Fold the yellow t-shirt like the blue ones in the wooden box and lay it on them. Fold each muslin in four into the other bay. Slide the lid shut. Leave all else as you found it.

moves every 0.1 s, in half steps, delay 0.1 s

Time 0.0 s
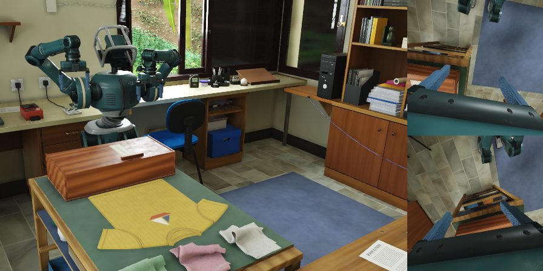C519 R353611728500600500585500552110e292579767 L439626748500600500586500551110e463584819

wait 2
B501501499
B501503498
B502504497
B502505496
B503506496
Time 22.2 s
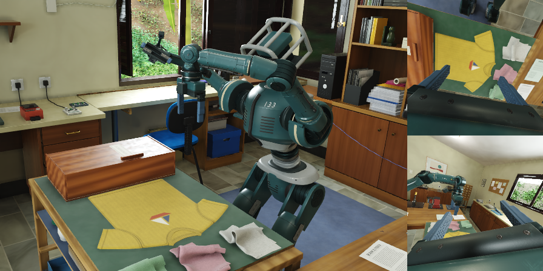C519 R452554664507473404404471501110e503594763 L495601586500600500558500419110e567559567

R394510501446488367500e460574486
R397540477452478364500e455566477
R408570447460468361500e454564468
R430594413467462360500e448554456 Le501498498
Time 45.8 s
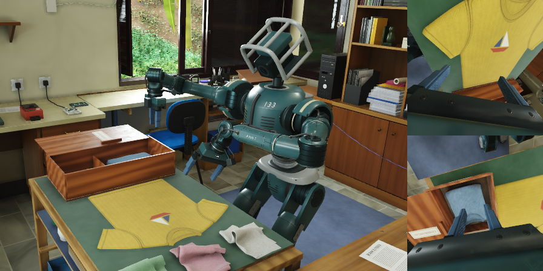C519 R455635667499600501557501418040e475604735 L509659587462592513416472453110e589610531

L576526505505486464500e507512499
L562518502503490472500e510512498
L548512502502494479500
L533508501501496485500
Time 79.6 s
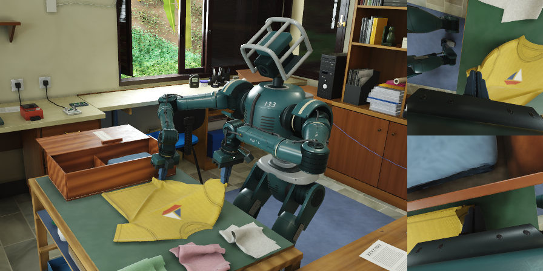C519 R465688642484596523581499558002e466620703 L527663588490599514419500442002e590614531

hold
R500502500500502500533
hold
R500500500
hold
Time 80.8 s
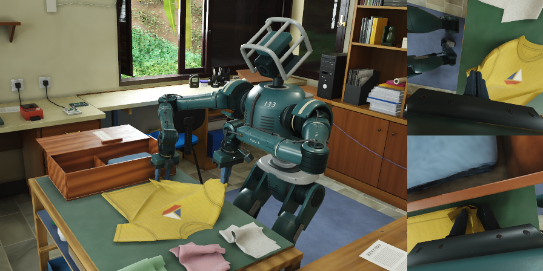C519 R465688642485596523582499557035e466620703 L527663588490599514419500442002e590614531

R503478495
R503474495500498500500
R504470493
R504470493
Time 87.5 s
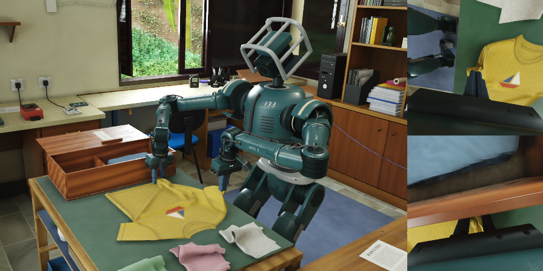C519 R462689638493599510582500558020e467622706 L526669586490599514418500443002e590617531

R500500500500500500496
hold
R500500500500500500494
R500500500500500500494
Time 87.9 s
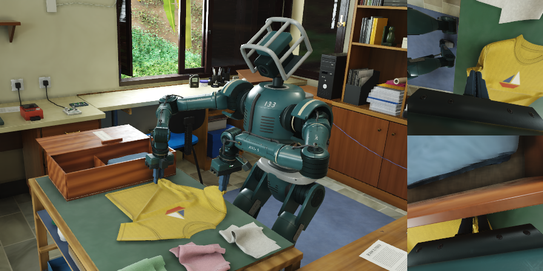C519 R462689638493599510582500558012e467622706 L526669586490598514418500443002e590617531

hold
hold
hold
R498502499500500500490
hold
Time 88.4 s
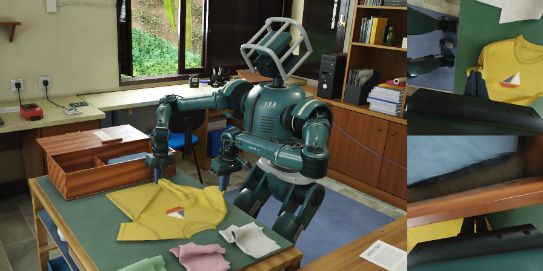C519 R462689638493599510581500558005e467622706 L526669586490598514418500443002e590617531

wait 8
R498504499
hold
hold
hold
hold
hold
hold
R498502499
R498498499
R498492499
R498488499
R500486500501502503500
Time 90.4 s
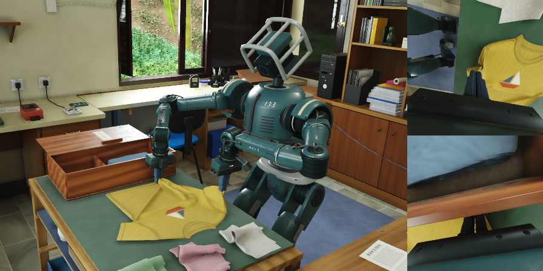C519 R462688638494599510581499558005e466622706 L526669586490599514418500443002e590617531

R500484500
R499484497
R500500500500500500500
R499502497
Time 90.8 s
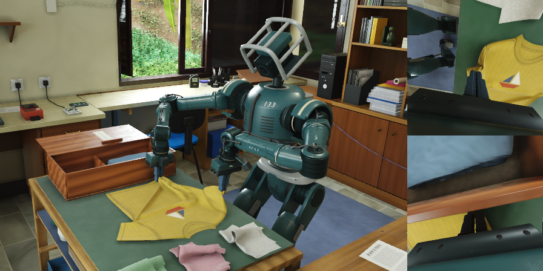C519 R462687638493599511582499557005e466621706 L526669586490599514418500443002e590617531

hold
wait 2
R500496500
hold
R498496499499500502500 L504504502
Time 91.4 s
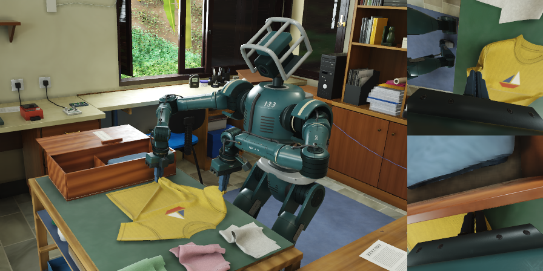C519 R462687638493599511582499557005e466622706 L526669586490599514418500443002e590617531

L506510505
L511516510
L514522512
L518530513
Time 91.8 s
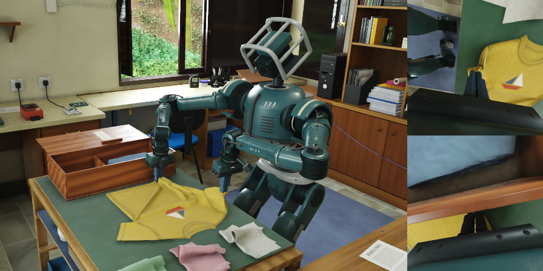C519 R462687638493599511582500558005e466622706 L527672587490599514418500443002e591619531

L519534516
L515536514
L516536513
L514536512
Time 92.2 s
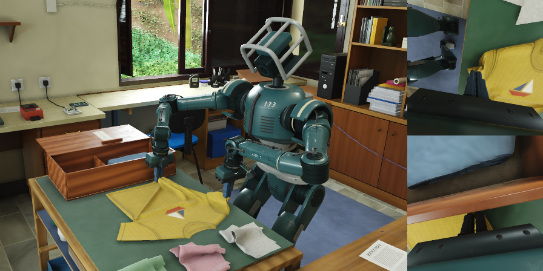C519 R462687638493599511582500558005e466622706 L531679590490599514418500443002e592622532

L511534510
L509528509
L505520507
L503510504
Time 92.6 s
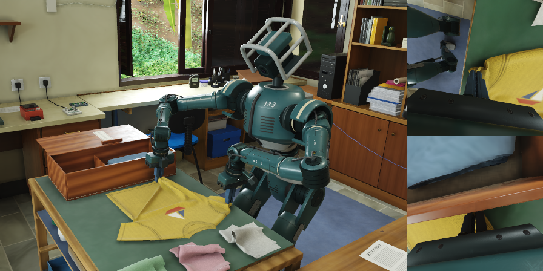C519 R462687638493599511582500558005e466622706 L533686592490598514418500443002e592626532

L502504501
hold
hold
L500500500500500500533
hold
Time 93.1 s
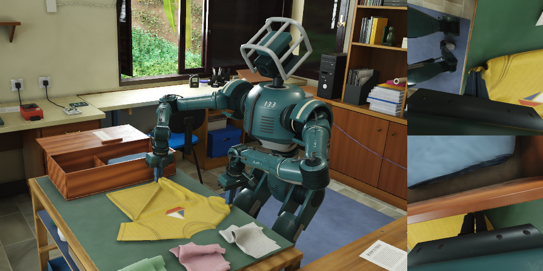C519 R462687638493599511582500558005e466622706 L533687593490598514418500443006e592627532

hold
hold
hold
hold
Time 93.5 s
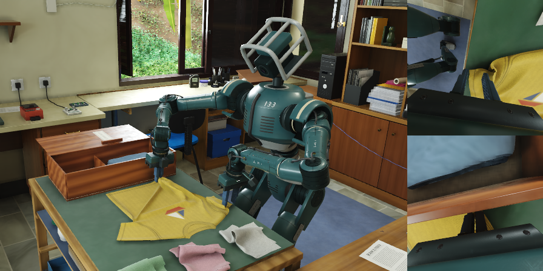C519 R462687638493599511582500558005e466622706 L533687593490598514418500443035e592627532

hold
hold
L500482500
L500464500
L496450503
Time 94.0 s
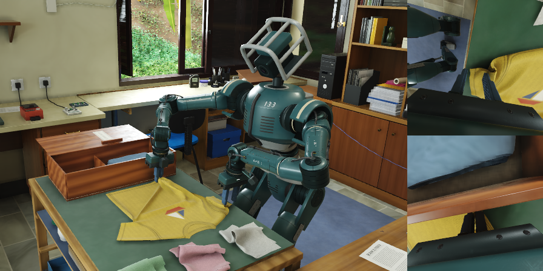C519 R462687638493599511582500558005e466622706 L533683593490598514418500443035e592625532

L495446506500498500497
L487462518
L478482529500500500492e456488511
L463494546498500499500
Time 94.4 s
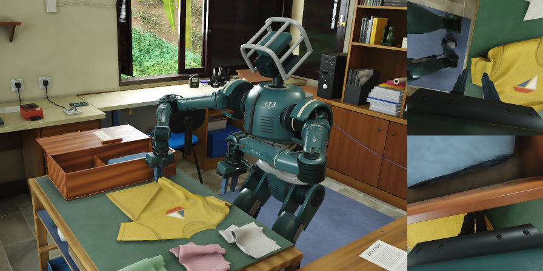C519 R462687638493599511582500558005e466622706 L530675596490598514418500442027e587621533

L451496561498500499495
L446496571498500499500
L442498574496500498500
L445500569
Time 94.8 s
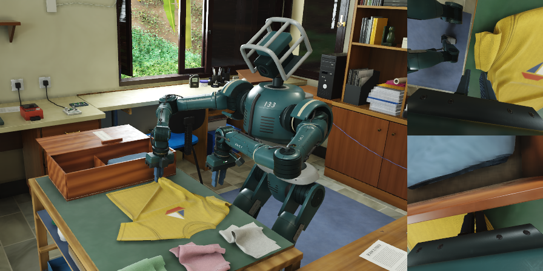C519 R462687638493599511582500558005e466622706 L520674609491599513418500442022e572622539

L452506559496500498500
L461522545496500498500
L470536537496500498497
L478538525498500499497
